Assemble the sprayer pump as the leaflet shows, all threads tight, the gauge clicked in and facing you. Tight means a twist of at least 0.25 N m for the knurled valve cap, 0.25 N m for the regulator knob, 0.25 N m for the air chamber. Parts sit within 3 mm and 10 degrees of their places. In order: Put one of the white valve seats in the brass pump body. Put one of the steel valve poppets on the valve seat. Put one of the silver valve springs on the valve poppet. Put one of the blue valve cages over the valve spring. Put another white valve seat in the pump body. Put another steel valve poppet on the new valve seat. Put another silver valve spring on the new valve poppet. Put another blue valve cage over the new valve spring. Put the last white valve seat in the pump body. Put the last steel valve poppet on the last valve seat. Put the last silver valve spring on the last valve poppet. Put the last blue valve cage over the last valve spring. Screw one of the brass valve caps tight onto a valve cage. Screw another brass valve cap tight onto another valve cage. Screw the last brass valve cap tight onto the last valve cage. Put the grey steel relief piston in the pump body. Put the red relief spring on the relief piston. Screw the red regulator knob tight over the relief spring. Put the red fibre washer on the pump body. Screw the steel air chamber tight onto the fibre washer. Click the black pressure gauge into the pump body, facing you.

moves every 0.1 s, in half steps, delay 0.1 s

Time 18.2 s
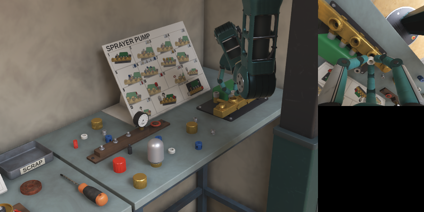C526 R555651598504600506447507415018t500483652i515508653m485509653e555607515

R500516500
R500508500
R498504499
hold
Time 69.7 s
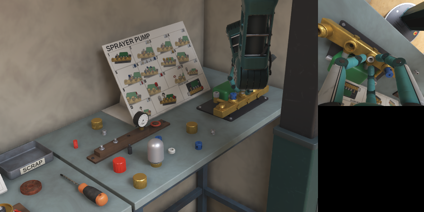C526 R567651609500600500437500423028t500478653i519511652m481511653e554606531

R477458487500498500500t500505498i495497498m505497498
R465464477498496499500t500503500i498499500m502499500
R450474470498494499500t500502499i498499499m502499499
R433486459499492502500t500504499i496498499m504498499
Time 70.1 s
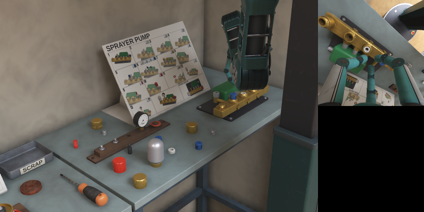C526 R559643605501600500439501421021t500481652i517510652m483510652e553606528

R419494450499492502500t500501500i500500501m501500500
R410498445499490502500t500503499i496498499m504498499
R409500444499490502500t500498501i501501501m499501501
R409502444499490502500
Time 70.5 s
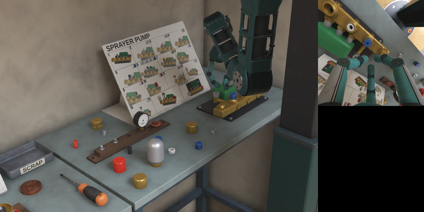C526 R541642593500600500445501417016t500483651i514508651m486508651e554607521

R407502443499488502500
R406502444499488502500
R406500444499486502500
R406500444499486502500
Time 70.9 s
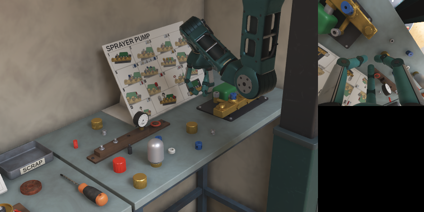C526 R520642581501600501453501412019t500482652i516509652m485509652e554607520

R406500444499486502500
R406500444497484500500
R406502444497484500500
R406502444499484502500
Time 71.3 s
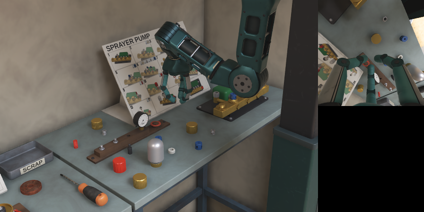C526 R500642568501600501463501407019t500482652i516509652m485509652e548606523

R406502444497486503500
R406502444497488503500
R406506444499490502500
R407510443
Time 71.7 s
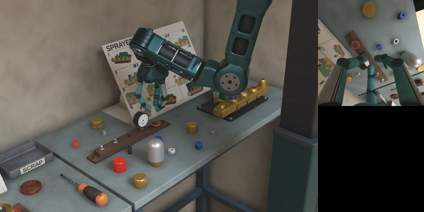C526 R480643556500600501472501404019t500482652i516509652m485509652e536605524

R409512444497498500500
R409514444
R408516446499500502500
R412518447
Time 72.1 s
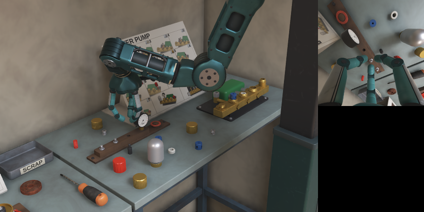C526 R460646544501600500473500404019t500482652i516509652m485509652e519599523

R416520448499502502500
R432522457
R455522473
R477516487
